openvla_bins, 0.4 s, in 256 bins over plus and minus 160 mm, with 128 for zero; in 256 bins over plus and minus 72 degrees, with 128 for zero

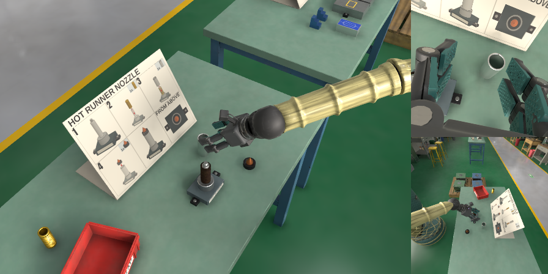R 24 -1 1193, -61 16 78, 54 -64 55, 66. Camera 1067, 0 -66 -75

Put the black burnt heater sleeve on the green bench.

128 168 86 128 128 128 149
